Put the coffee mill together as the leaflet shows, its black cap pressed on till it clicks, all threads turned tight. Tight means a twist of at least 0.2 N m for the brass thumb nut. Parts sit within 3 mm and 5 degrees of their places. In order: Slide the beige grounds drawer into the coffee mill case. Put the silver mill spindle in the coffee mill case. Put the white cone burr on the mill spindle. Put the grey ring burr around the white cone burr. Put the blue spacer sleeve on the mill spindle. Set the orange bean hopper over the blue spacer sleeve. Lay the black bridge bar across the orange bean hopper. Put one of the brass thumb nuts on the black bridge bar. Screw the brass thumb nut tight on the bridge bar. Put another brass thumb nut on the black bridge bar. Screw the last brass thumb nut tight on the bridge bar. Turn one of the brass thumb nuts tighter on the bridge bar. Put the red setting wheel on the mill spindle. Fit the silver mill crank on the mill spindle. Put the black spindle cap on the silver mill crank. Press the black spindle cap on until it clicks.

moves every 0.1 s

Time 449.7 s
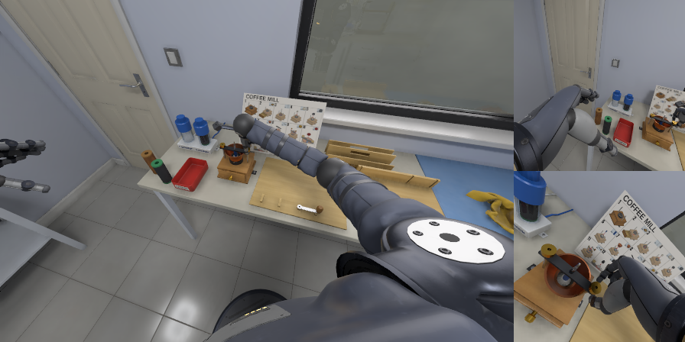C549 R491629396500600500515500599020t516523624i515571626m506545564r490543557l478541551e555595329 L383568313553565554550528418096t515512623i521394624m504394625r487393622l472396602e377595205 E476549

R499500500t499497500i500503499m500499508r500498504l500498504 L500500499
Rm500499508r500498507l501498504
Rm500500505l501498503
R500499500r500499505
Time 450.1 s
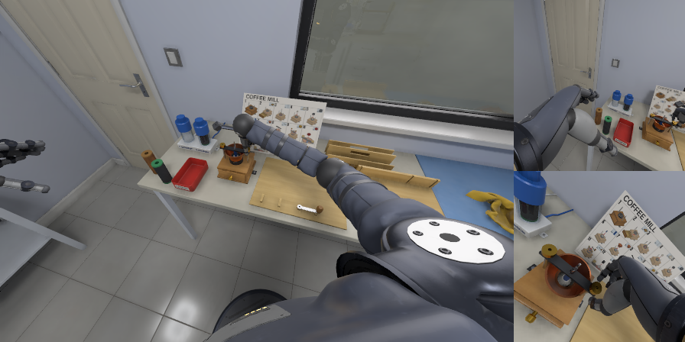C549 R490629396500600500515500599022t515521624i515572625m506543573r490540564l479538557e555595329 L383568313553565554550528418096t515512623i521394624m504394625r487393622l472396602e377595205 E476549

Rm500500502r500500502l500500502
hold
Rr500500501
Rl500501501
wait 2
R499500499500492500500
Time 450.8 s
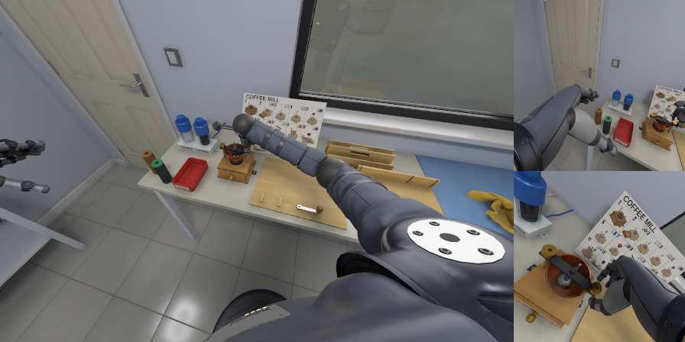C549 R490629396500600500514499599022t515521624i515572625m506543574r490540566l478539559e555595329 L383568313553565554550528418096t515512623i521394624m504394625r487393622l472396602e377595204 E476549

R498500499500484500500
R499500499499481500500
R501499500500481501500
R501499500500482501500
